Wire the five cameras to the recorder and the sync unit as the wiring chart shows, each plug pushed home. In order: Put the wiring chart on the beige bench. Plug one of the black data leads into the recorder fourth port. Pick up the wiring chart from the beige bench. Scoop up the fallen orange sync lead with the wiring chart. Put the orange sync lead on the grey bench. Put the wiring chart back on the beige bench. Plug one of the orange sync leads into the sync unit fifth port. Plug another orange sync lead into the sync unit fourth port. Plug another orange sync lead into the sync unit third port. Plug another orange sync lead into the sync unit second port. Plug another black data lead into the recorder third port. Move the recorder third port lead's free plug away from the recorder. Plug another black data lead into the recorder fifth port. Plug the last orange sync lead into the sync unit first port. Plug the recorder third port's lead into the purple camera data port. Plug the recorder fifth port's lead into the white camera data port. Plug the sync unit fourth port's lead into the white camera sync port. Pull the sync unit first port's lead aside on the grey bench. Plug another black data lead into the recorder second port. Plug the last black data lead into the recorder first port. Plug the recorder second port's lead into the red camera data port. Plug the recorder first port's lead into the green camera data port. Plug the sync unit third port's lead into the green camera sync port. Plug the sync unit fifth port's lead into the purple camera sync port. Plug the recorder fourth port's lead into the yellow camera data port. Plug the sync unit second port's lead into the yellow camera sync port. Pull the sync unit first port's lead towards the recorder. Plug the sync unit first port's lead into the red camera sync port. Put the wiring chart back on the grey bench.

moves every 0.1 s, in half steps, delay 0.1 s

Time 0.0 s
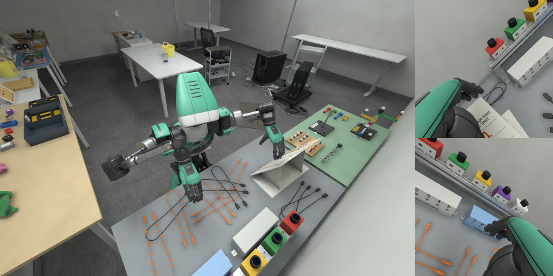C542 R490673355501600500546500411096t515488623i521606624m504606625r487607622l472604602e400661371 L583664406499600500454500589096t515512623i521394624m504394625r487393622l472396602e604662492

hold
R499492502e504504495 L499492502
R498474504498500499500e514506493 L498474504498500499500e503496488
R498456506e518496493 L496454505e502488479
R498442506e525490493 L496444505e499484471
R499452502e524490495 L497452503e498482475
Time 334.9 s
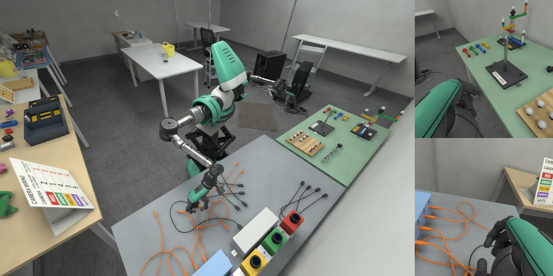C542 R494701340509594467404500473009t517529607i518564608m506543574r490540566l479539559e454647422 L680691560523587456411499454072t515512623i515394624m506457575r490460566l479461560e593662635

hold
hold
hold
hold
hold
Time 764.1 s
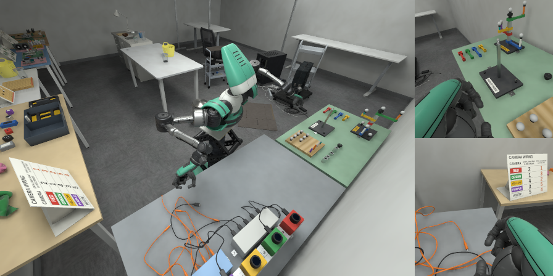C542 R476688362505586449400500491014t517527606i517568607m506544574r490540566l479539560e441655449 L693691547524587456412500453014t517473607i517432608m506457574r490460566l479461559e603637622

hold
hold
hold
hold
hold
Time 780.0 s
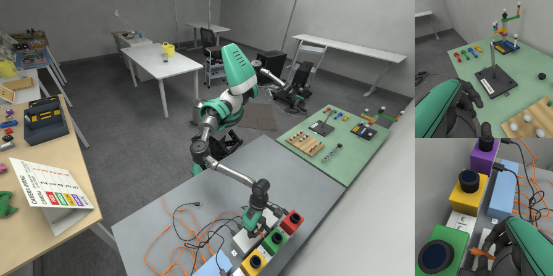C542 R559697316550585486421539453000t517535606i519555608m506545563r490543556l478542551e496660395 L693691545523587456411500454014t517473607i517432608m506457574r490460566l479461559e606637620

hold
Rt500509496i502491495
Rt501511495i502489494
Rt501512494i502488492
Rt502513493i502486491
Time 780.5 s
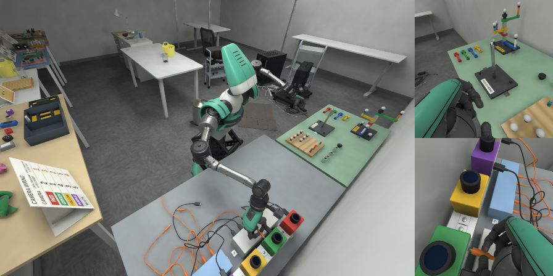C542 R559697316550585485421539453000t517535606i520555609m506545563r490543556l478542551e496660395 L693691545523587456411500454014t517473607i517432608m506457574r490460566l479461559e606637620

Rt503519488i501481485
Rt504521486i502479483
R502498499t504517490i503482487
R504500495t503513493i503486490m500501499r500501499l500500499
R507500492t503511494i502488492
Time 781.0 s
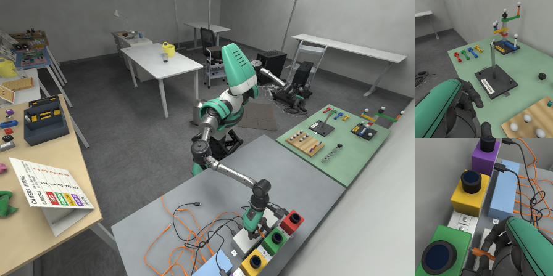C542 R560697315550585485421539453000t515536606i519555609m506545563r490543556l478542551e497660395 L693691545523587456411500454014t517473607i517432608m506457574r490460566l479461559e606637620

R508500491t504513493i503486490
R510498490t504515491i503484488
R513498490t504517490i503482487m500500501r500500501l501500501
R513500487500500500500t505519488i505480485
R515500486t506521487i505479483
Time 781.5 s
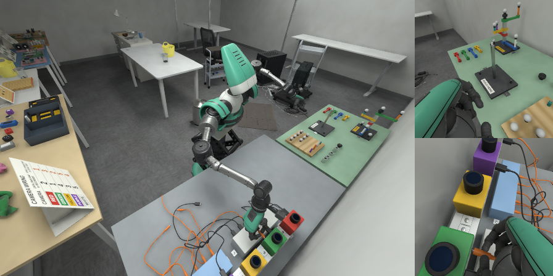C542 R560697315550585486421539453000t515536606i519556609m506546562r490544555l478542550e499660395 L693690545523587456411500454014t517473607i517432608m506457574r490460566l479461559e606637620

hold
R513500490
hold
hold
hold
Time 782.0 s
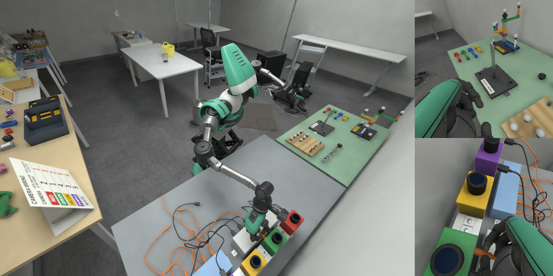C542 R561697313550585486420539453000t514536606i518556609m506546563r490544556l478542551e501660394 L693690545523587456411500454014t517473607i517432608m506457574r490460566l479461559e606637620

R509500496t505516491i504483488
R508500497t502506498i501493497
R507500500t500499500i500501500
R504500502t500498500
R504498505t500497500i500502500
R500494507t500497500i500502500
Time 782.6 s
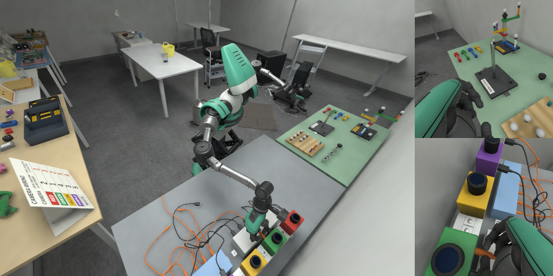C542 R561697313550585485421539453001t514535606i518558609m506546563r490544556l478542551e500660394 L693690545523587456411500454014t517473607i517432608m506457574r490460566l479461559e606637620

R494484515t500494500i499506499m500499502r500499501l500499501
R484476525t502495501i499507499m500498506r500500503l500500503
R472470539t502497501i499506498m500498507r500499504l500499504
R459472552t503500501i500502499m500499507r500496505l501497504
R448478567498498507500t502500500i500499500m500500506r500498506l501498505
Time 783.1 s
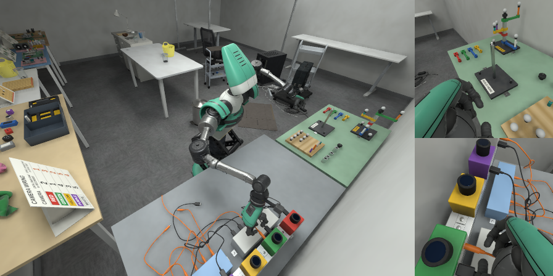C542 R558692319550585485421539453010t516530606i517566608m506543569r490543559l478541554e495659396 L694691545523587456411500454014t517473607i517432608m506457574r490460566l479461559e606637620

R440484579493498513500r500500503
R436486587491498517500r500501503
R435490590491498517500m500500501r500500502l500500502
R434494591491496517500
R435496590489496519500e431492548
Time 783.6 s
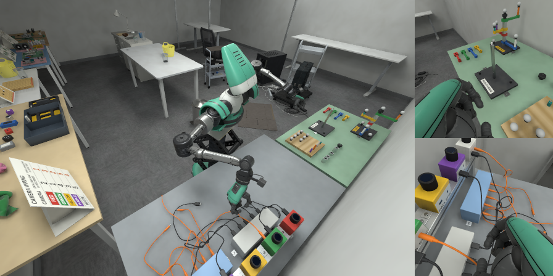C542 R543688339541589479418525449009t517530606i517565608m506543574r490541565l478539559e474656404 L693691545523587456411500454014t517473607i517432608m506457574r490460566l479461559e606637620

R442498579490496520500e441500545
R453500566492498519500e458498537
R472500539494498512500e477494523
R488502517
R498500501
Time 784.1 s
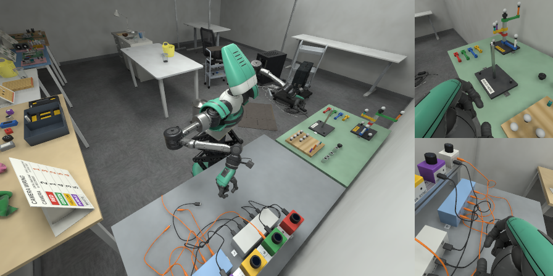C542 R531688355529591472417510446009t517530606i517565608m506543574r490541566l478539560e461654414 L693691545523587456411500454014t517473607i517432608m506457574r490460566l479461559e606637620

hold
hold
B499498500
B498493500
B496486500
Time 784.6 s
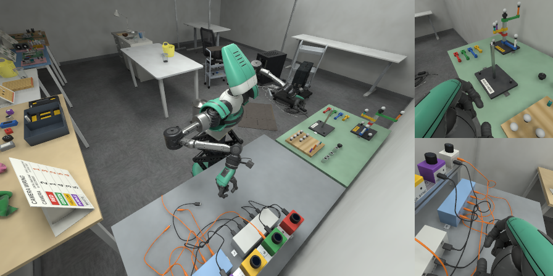C542 R531688355529592472417510446009t517530606i517565608m506543574r490541566l478539560e460654415 L693691545523587456411500454014t517473607i517432608m506457574r490460566l479461559e606637620

B494478500
B491470500
B490463499
B488458499
B487454499
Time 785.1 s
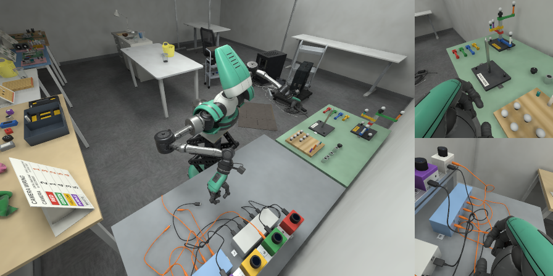C542 R519688346529592472416510446009t517530606i517565608m506543574r490541566l478539560e451654407 L682691536523587456411500454014t517473607i517432608m506457574r490460566l479461559e596637612

B485450500
B485447500
B484446500
B485446499
B485448499
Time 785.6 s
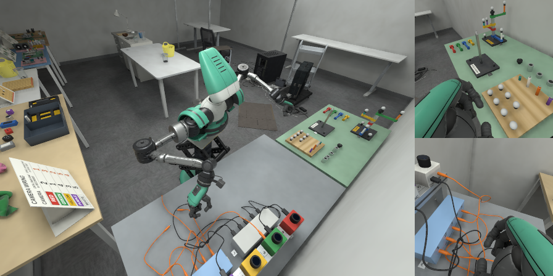C542 R497688330529592472416510446009t517530606i517565608m506543574r490541566l478539560e430654392 L660690520523587456411500454014t517473607i517432608m506457574r490460566l479461559e575637597

B486451500
B487455500
B489460499
B490466499
B492473500
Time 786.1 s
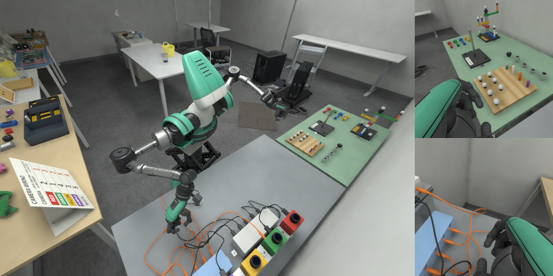C542 R477688316529592472416510446009t517530606i517565608m506543574r490541566l478539560e410654377 L641690505523587456411500454014t517473607i517432608m506457574r490460566l479461559e556637582

B494481500
B497489500
hold
hold
hold
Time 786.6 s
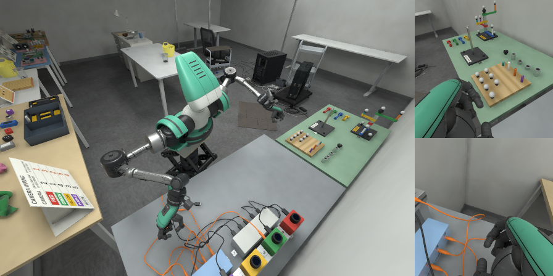C542 R472688312529592472416510446009t517530606i517565608m506543574r490541566l478539560e402654372 L635690501523587456411500454014t517473607i517432608m506457574r490460566l479461559e548637577

hold
hold
hold
R500500500
R498502501502504499500
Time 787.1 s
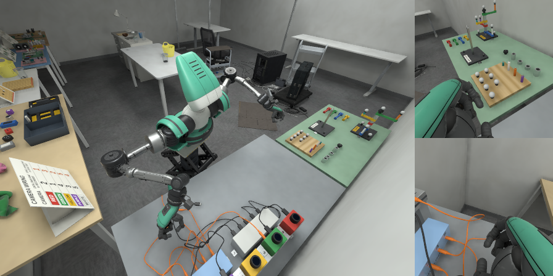C542 R472688312529592472416510446009t517530606i517565608m506543574r490541566l478539560e402654372 L635690501523587456411500454014t517473607i517432608m506457574r490460566l479461559e548637577

R495508504503508498500
R492514506505512494500
R488518507507516492500e495488506
R486520508508520491500e495482506
R484522512510526490500e495482506
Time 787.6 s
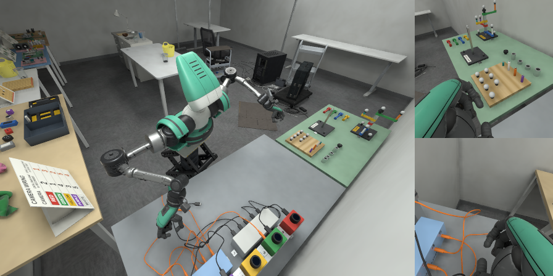C542 R470691313530591473412516455009t517530606i517565608m506543574r490541566l478539560e402654373 L636691501523587456411500454014t517473607i517432608m506457574r490460566l479461559e548637577

R483522513511530489500e495482506
R479526516511534489500e498476507
R479526519511540489500e499472506
R479526522513544490500e502470503
R480524523513546490500e502470503
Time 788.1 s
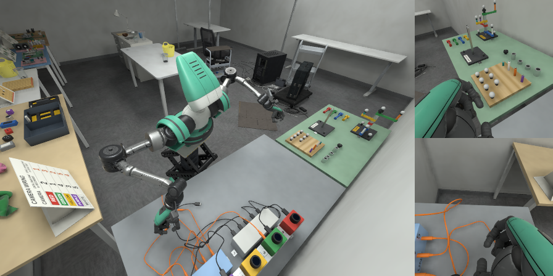C542 R466697317531591472405528484009t517530606i517565608m506543574r490541566l478539560e401648374 L636690501523587456411500454014t517473607i517432608m506457574r490460566l479461559e548637577

R478524524512550493500e508466501
R481522527511554494500e510464500
R483520531512556496500e516460498
R487516533512556499500e521458494
R491516535510558503500e528458491
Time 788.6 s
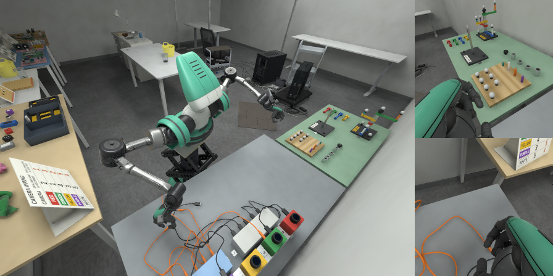C542 R461703324523592469410532530009t517530606i517565608m506543574r490541566l478539560e403639375 L636690501523587456411500454014t517473607i517432608m506457574r490460566l479461559e548637577

R497514535509558505500e531460488
R502516539508558507500e533466487
R507514542507558509500e539464485
R511514544507556512500e544470481
R514514545508554514500e547476479
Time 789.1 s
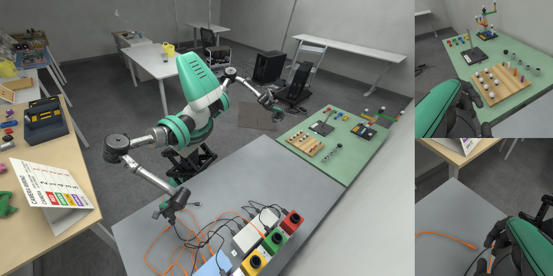C542 R460707333501595469435524572009t517530606i517565608m506543574r490541566l478539560e411630372 L636690501523587456411500454014t517473607i517432608m506457574r490460566l479461559e548637577

R520514545508550517500e546484477
R522516548508548517500e548486478
R524516550507546519500e547490479
R525514549507542519500e545494480
R525514546507538519500e543498480
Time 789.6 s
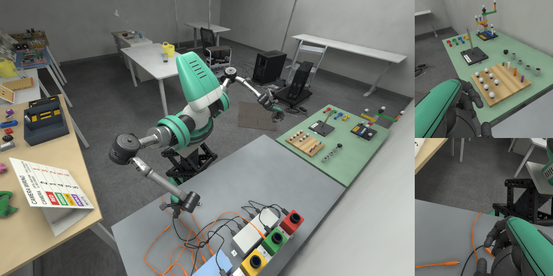C542 R465711346474594480468511594009t517530606i517565608m506543574r490541566l478539560e423625366 L636691501523587456411500454014t517473607i517432608m506457574r490460566l479461559e548637577

R524512544506534518500e539500482
R523512543506530518500
R519512538507526515500
R517510532505522514500
R514506527504518512500
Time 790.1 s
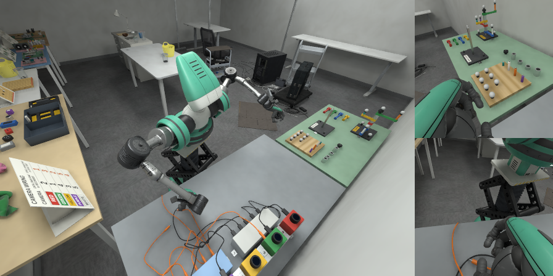C542 R470714357456590494493503600009t517530606i517565608m506543574r490541566l478539560e433625362 L636691501523587456411500454014t517473607i517432608m506457574r490460566l479461559e548637577

R512504521505514509500
R508502517504510505500
R505502509502504503500
hold
hold
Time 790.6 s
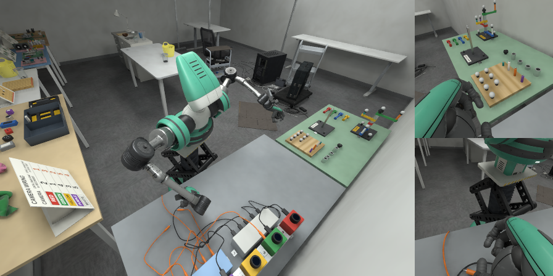C542 R472715362450587501501500600009t517530606i517565608m506543574r490541566l478539560e437626360 L636691501523587456411500454014t517473607i517432608m506457574r490460566l479461559e548637577

hold
R498530501t500498500i500501499
R498562501
R497586500500502500500i500501500
R499586498
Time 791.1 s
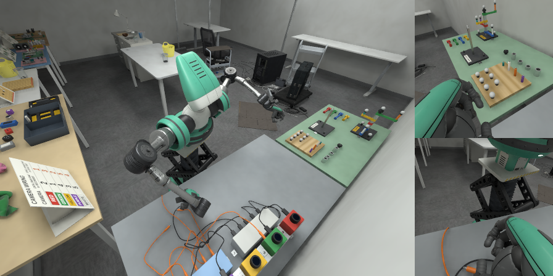C542 R472723362450586501501500600011t517528606i517566607m506543574r490541566l478539560e440629358 L636691502523587456411500454014t517473607i517432608m506457574r490460566l479461559e548637577

R500576500
R500558500
R500532500
hold
hold
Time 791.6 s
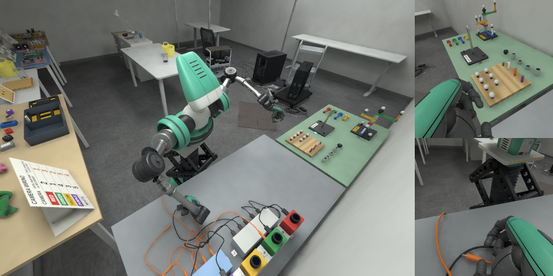C542 R472738362450586501502500600012t517528606i517566608m506543574r490541566l478539560e447637354 L636691501523587456411500454014t517473607i517432608m506457574r490460566l479461559e548637577

hold
hold
R500502500500498500500
R500506500500496500500
R500510500500494500500
R500512500500492500500
